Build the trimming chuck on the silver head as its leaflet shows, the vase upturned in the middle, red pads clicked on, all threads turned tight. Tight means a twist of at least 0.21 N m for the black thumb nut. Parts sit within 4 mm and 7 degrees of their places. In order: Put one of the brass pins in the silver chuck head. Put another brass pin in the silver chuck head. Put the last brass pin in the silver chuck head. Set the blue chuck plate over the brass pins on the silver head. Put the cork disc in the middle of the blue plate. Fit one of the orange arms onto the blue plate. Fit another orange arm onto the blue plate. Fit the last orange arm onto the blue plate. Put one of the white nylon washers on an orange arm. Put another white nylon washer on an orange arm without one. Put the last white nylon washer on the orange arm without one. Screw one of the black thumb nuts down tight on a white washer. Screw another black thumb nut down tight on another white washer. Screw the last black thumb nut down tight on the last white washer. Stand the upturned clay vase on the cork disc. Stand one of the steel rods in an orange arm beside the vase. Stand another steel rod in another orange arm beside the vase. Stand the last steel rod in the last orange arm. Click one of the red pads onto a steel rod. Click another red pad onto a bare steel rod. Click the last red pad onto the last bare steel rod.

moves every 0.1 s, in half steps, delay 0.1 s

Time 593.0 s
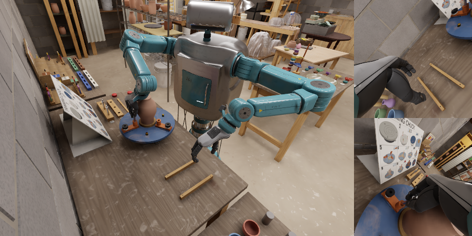C538 R447635430501600500427500569000t516537624i524550626m507555625e443563476 L527634365500600500590500544064t515493624i524414626m506414626e621578387

R500508500
R500508500t502509497
hold
hold
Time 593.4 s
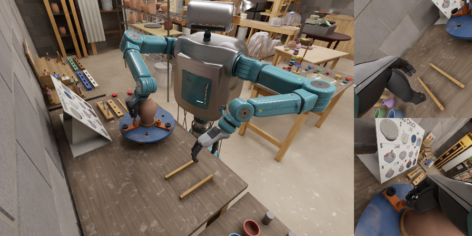C538 R447637430500600500427500569000t516537624i524550626m507554625e443564475 L527634365500600500590500544064t515493624i524414626m506414626e621578387

hold
Rt501505499i499498499m499497499
Rt499500500i500499500m500499500
Rt500499500i500501500m500501500
Rt500498500i500502500m501502500
Rt500498500i500503500m500503500
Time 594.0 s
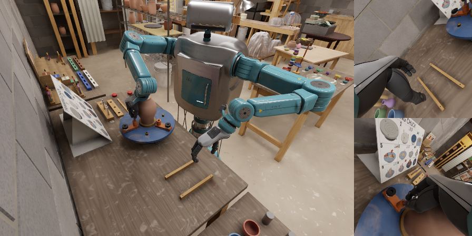C538 R447637430500600500427500569003t516535624i524551626m507556625e443564475 L527635365500600500590500544064t515493624i524414626m506414626e621578387

Rt500497500i500504500m500503500
Rt500492500i500513500m500509500
Rt500493500i500513500
Rt500497500
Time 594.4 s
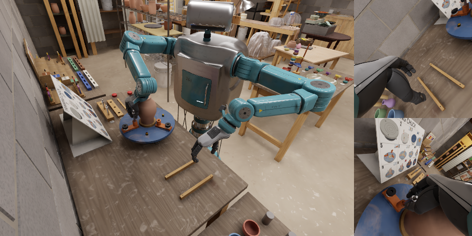C538 R447637430500600500427500569019t515529624i524562625m507564625e443564475 L527634365500600500590500544064t515493624i524414626m506414626e621578387

Ri499504500
hold
Rm499500500
hold
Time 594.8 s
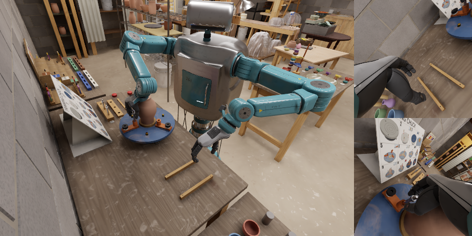C538 R447637430500600500427500569022t516529624i523566625m506566625e443564475 L527634365500600500590500544064t515493624i524414626m506414626e621578387

hold
R499494498t500494500i500505500m500505500
R499488498t500493500i500507500m500507500
R500476500
R501462502
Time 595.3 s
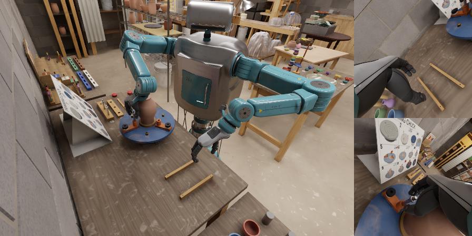C538 R447634430500600500427500569034t515523624i523572626m506572625e443563476 L527635365500600500590500544064t515493624i524414626m506414626e621578387

R500444500
R497434502e511448511
R487438513500496500500e507438522
R477450523500490500500
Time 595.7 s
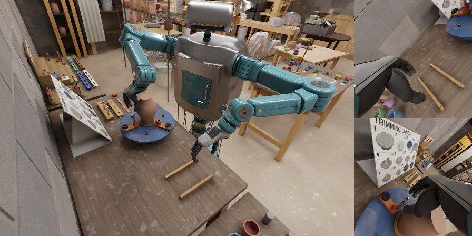C538 R446622431500600500427500568036t515522624i523573626m506573625e444553479 L527634365500600500590500544064t515493624i524414626m506414626e621578387

R458476541500484500500
R442500553501478502500
R433520563501472502500
R429528568500470500500
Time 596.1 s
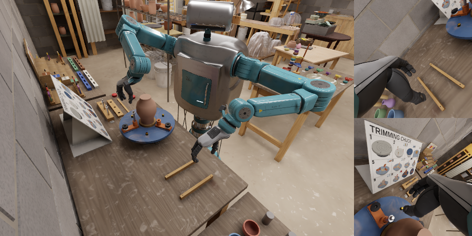C538 R435620441500600500417500556036t515522624i523573626m506573625e435550492 L527635365500600500590500544064t515493624i524414626m506414626e621578387

R427534572500470500500
R426534574500470500500
R424534572500470500500
R426532571500470500500
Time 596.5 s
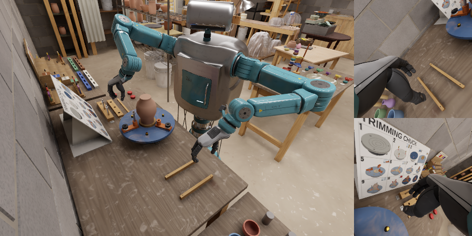C538 R419627456500600500407500536036t515522624i523573626m506573625e424553512 L527635365500600500590500544064t515493624i524414626m506414626e621578387

R426534571501470502500e464548612
R426534571501470502500e469570619
R424534572500472500500e481574624
R426534574500472500500e497564619
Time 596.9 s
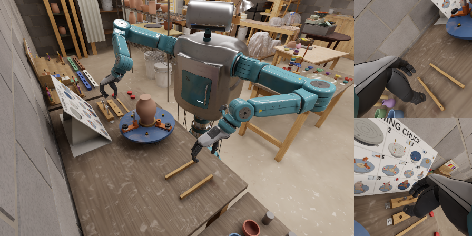C538 R403634471500600500401500514036t515522624i523573626m506573625e418565537 L527634365500600500590500544064t515493624i524414626m506414626e621577387

R429536571500470500500e512554610
R432536566500472500500e519548599
R442534556498476501500e522546577
R455530543500482503500
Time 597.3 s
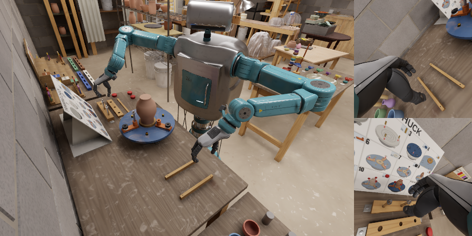C538 R389642485500600500400500495036t515522624i523573626m506573625e421576558 L527634365500600500590500544064t515493624i524414626m506414626e621578387

R474522525501490502500
R489514511500496500500
R495508504
R498504501
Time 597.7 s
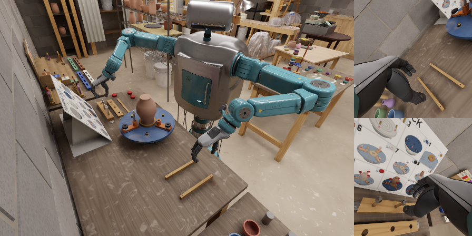C538 R385645489500600500401500490036t515522624i523573626m506573625e422578562 L527635365500600500590500544064t515493624i524414626m506414626e621578387

R500502500
R500502500
R500500500500498500500
R500500500
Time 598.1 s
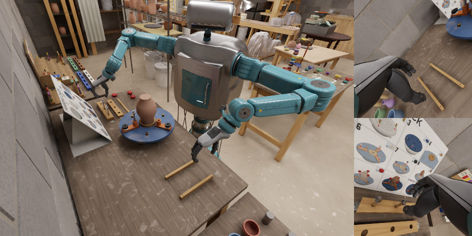C538 R385646489500600500401500489036t515522624i523573626m506573625e422578562 L527635365500600500590500544064t515493624i524414626m506414626e621578387

hold
hold
R499508498t500506500i500495500m500495500
R497518500
R496532501i500495500m500495500
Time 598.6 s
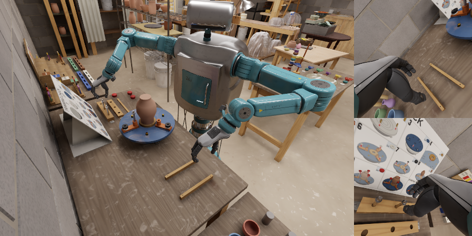C538 R385647489500600500401500489028t515526624i523569626m506569625e422579561 L527634365500600500590500544064t515493624i524414626m506414626e621578387

R497542500t500504500i500494500m500495500
R497544500t500504500i500495500m500495500
R499542498t500504500i500494500m500495500
R498532501t499504500i500494500m500495500
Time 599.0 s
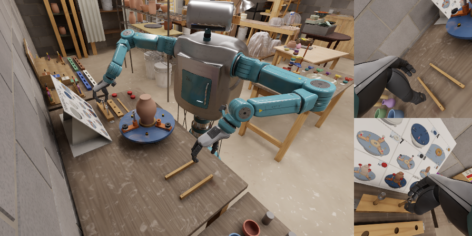C538 R384656489500600500401500489017t516531624i524563626m506563625e421580559 L527634365500600500590500544064t515493624i524414626m506414626e621578387

R500520500t499504500i500494500m500495500
R500508500t500504500i500494500m500495500
Rt500504500i500494500m500495500
Rt500505500i500494500m500495500
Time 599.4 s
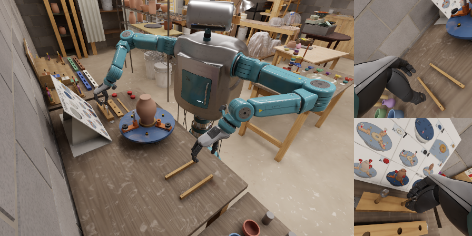C538 R384659489500600500401500489006t515535624i524556626m506557625e421581558 L527634365500600500590500544064t515493624i524414626m506414626e621578387

Rt500505500i500495500m500495500
Rt500501500i500497499m500499500
Rt501505498i499496498m500498498
Rt501509496i498495497m500497497
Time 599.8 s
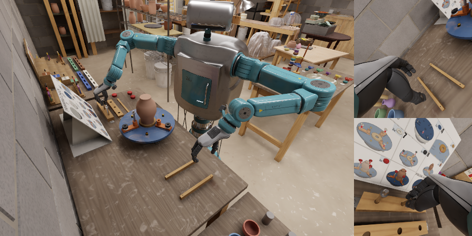C538 R384659489500600500401500489003t515535625i524550626m506554625e421581558 L527634365500600500590500544064t515493624i524414626m506414626e621578387

Rt502511496i500499499m500497498
R500498500t502509497i500501499m500499499
R500492500t502508498
R500482500t502509498
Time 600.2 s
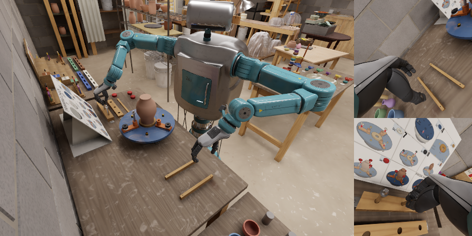C538 R384659489500600500401500489001t514535624i523549625m506554624e421581558 L527634365500600500590500544064t515493624i524414626m506414626e621578387

R502460499
R505438496
R517418489500494500500
R530412484500488500500t502509497m500495498
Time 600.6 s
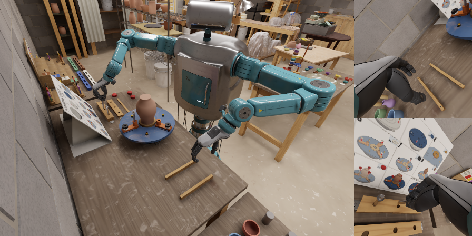C538 R386647488500600500401500487000t515537624i523548625m506556625e422579561 L527634365500600500590500544064t515493624i524414626m506414626e621578387

R547412473500482500500
R560416463500478500500t501510497m500494498
R569420458500474500500
R572422456502472499500
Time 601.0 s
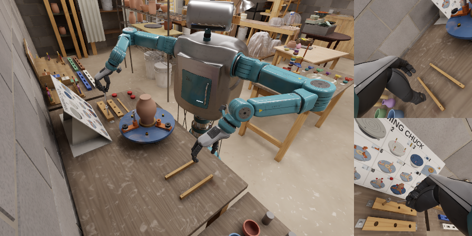C538 R398628481499600499404499472000t515537624i523548625m507556625e423576562 L527635365500600500590500544064t515493624i524414626m506414626e621578387

R574424455502472499500m499494497
R574422455500472500500e494460467
R575422456500472500500
R573422458502472499500
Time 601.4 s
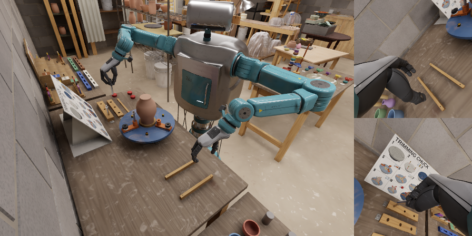C538 R413612472499600500412499453000t516538624i523548625m506556625e421568556 L527635365500600500590500544064t515493624i524414626m506414626e621578387

R572424456500472497500
R574426455499472498500
R580436453500470500500e503448449
R584450449500468500500e505450445
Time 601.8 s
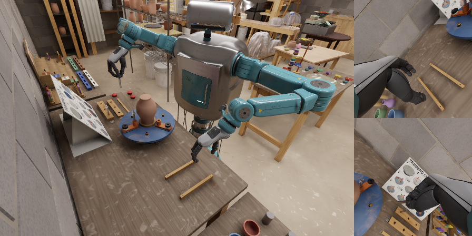C538 R430597462499600500424499436000t516538624i523548625m506556625e421558546 L527635365500600500590500544064t515493624i524414626m506414626e621578387

R589466445500466500500e506456439
R592480443500464497500e507466431
R597488442500464497500e508468430
R598490441499462498500e515470425
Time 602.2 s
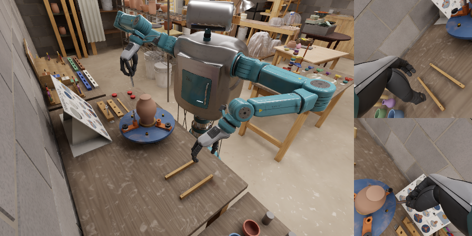C538 R449592450500600500442500418000t516538624i523548625m506556625e423550531 L527634365500600500590500544064t515493624i524414626m506414626e621578387

R598490441500462500500e519472421
R597492442500464500500t500509497i501503500e522476421
R589498448499466498500e523484429
R575508456499470498500
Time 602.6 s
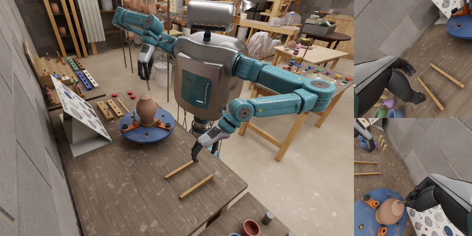C538 R469590438499600500466500406000t515538624i523548625m506556625e427545515 L527635365500600500590500544064t515493624i524414626m506414626e621578387

R552528469499480498500
R532546480499488498500 L500500500
R514558492
R503566498
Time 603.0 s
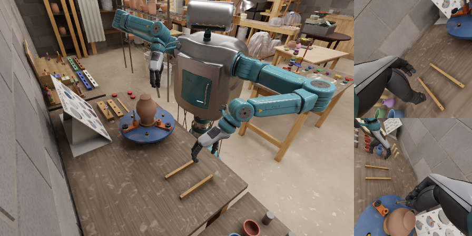C538 R477599433500600500476500403000t515538624i523548625m506556625e428548506 L527635365500600500590500544064t515493624i524414626m506414626e621578387

R500570500
R500570500e492530486
R500570500e493530485
R500570500e492532486
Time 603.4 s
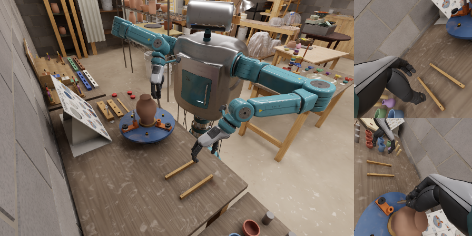C538 R477614433500600500476500403000t515538624i523548625m506556625e426554503 L527634365500600500590500544064t515493624i524414626m506414626e621578387

R498564501t499509497
R498554501
R500536500
R500520500
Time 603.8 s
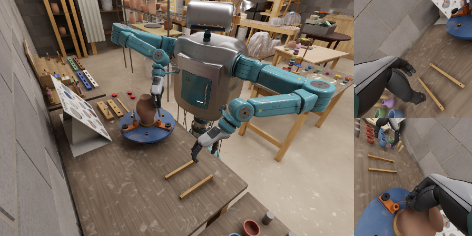C538 R477625433500600500476500403000t515538624i523548625m506556625e425561500 L527634365500600500590500544064t515493624i524414626m506414626e621578387

R500510500
R500506500
R500504500
hold
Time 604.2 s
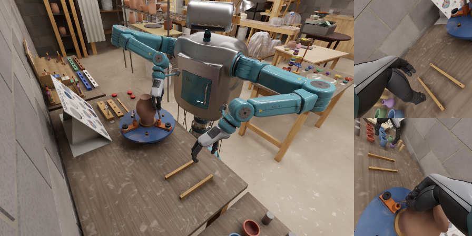C538 R477627433500600500476500403000t515538624i523548625m506556625e425562500 L527634365500600500590500544064t515493624i524414626m506414626e621578387

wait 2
R498502501
R496502501
R492504503
R491504505
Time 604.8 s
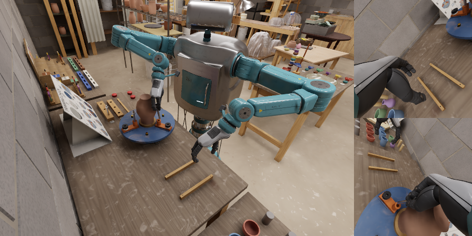C538 R476627433500600500476500403000t515538624i523548625m506556625e425563501 L527634365500600500590500544064t515493624i524414626m506414626e621578387

R492504503
R494504502
hold
hold
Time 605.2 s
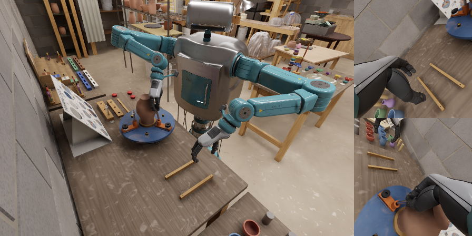C538 R475628434500600500476500403000t515538624i523548625m506556625e424563502 L527634365500600500590500544064t515493624i524414626m506414626e621578387

Rt499506498m500495498
hold
hold
R498502501
R498504501
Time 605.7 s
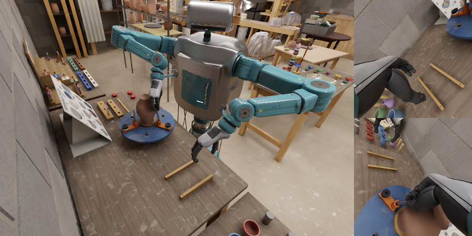C538 R475628434500600500476500403000t515537624i523548625m507556625e424563502 L527634365500600500590500544064t515493624i524414626m506414626e621578387

R497506502
R497508502
R498512501
R498514501t499508497i501503500
